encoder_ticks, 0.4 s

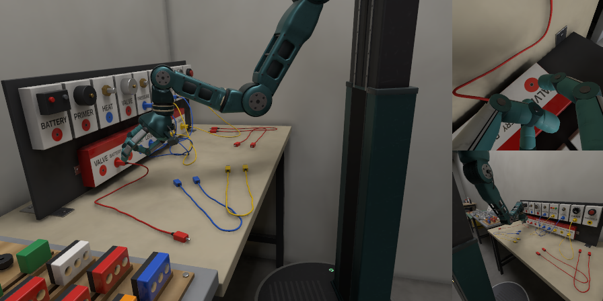R joints -11 24 91 1 -109 -7, 607 115 99, 68 22 -70, 66 21 72, 33, tips 0 27 114, 21 12 153, -20 12 152. Torso joints 694. Base. Camera 312 963 372, 3 -95 -30, -100 -1 -5
1925,2324,3082,2055,804,1972,33,0,27,114,21,12,153,-20,12,152,694,0,0,2048

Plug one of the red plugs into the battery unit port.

1939,2388,3002,2091,807,1624,33,0,27,113,20,12,152,-21,12,152,694,0,0,2048
